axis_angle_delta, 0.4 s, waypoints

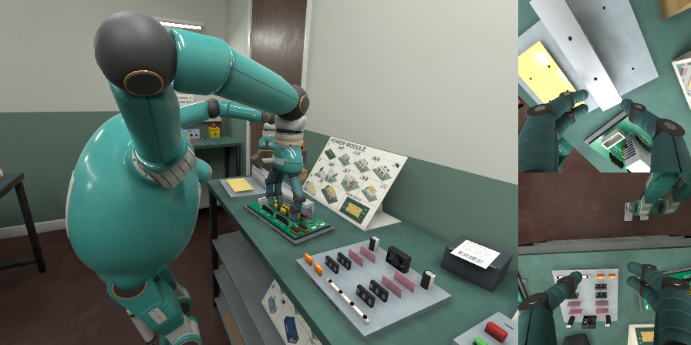R 270 -396 221, 0 0 -100, 0 100 0, 64, tips 0 -41 146, 12 40 147, -12 40 147. L 520 183 128, -1 0 -100, 80 -61 -1, 46, tips 0 32 145, 12 -31 147, -12 -31 147. Base. Camera -19 -864 482, 41 86 -31, 91 -42 2

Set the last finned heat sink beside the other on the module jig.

right position: 0.0 0.0 0.0; gripper: 6.4; thumb: 0.0 0.0 0.0; index: 0.0 0.0 0.0; middle: 0.0 0.0 0.0
left position: 0.6 6.0 0.1; rotation: 0.00 0.00 1.00 30.0; gripper: 4.6; thumb: 0.0 0.0 0.0; index: 0.0 0.0 0.0; middle: 0.0 0.0 0.0
